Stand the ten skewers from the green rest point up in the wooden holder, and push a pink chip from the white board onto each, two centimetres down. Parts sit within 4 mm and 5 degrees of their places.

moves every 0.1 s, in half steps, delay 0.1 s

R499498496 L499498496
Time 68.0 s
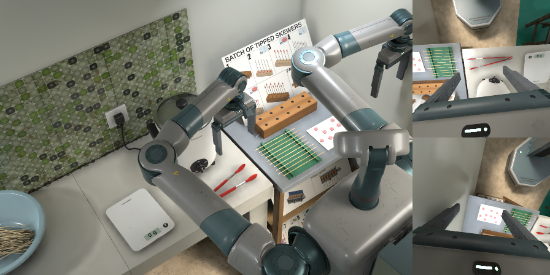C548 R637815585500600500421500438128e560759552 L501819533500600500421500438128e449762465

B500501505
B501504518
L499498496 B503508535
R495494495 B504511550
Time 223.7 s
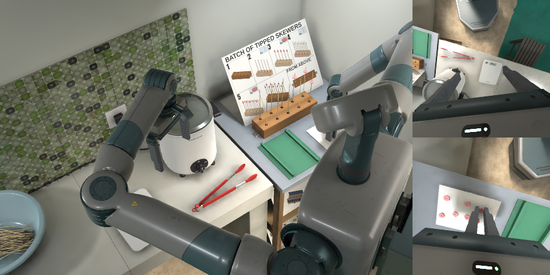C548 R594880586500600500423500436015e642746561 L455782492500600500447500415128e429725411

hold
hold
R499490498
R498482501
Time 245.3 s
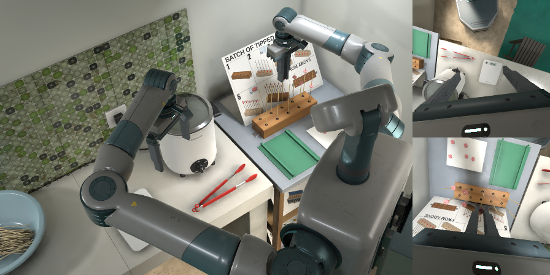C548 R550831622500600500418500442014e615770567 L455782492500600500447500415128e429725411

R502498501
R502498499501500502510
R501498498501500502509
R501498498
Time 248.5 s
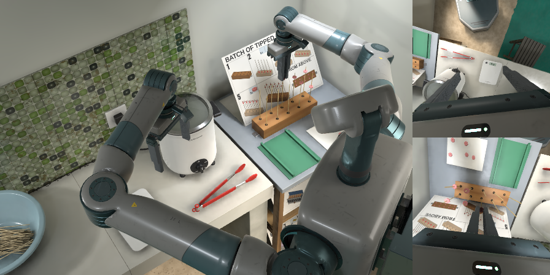C548 R550831623499600501418500442011e615770567 L455782491500600500447500415128e429725411

R502534493
hold
hold
hold
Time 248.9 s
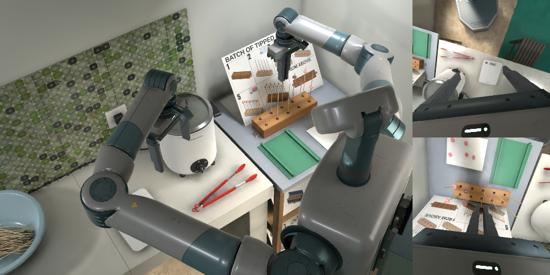C548 R550832623499600501418500443011e614771567 L455782491500600500447500415128e429725412

hold
hold
hold
hold
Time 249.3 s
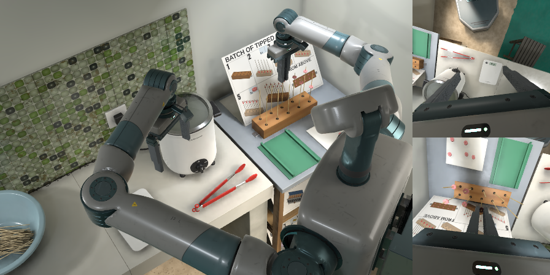C548 R550833623500600500418500442011e614771567 L455782492500600500447500415128e429725412

R500520494
R500520494
R502520493
R503518495
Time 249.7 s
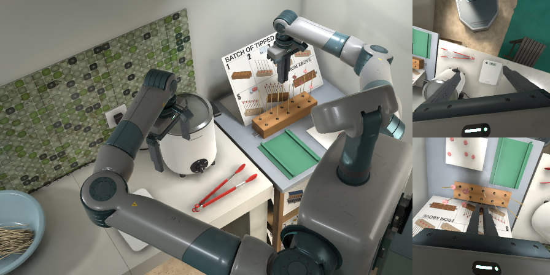C548 R550834623500600500418500442011e614771567 L455782492500600500447500415128e429725412

hold
hold
hold
hold
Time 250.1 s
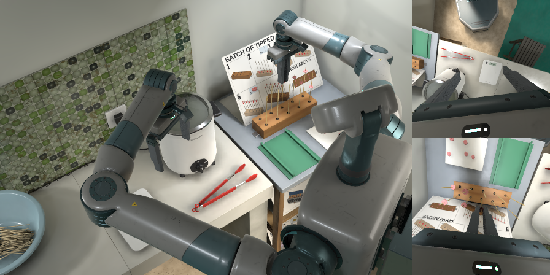C548 R550835623500600500418500442011e614772567 L455782492500600500447500415128e429725412

hold
hold
R502512493
hold
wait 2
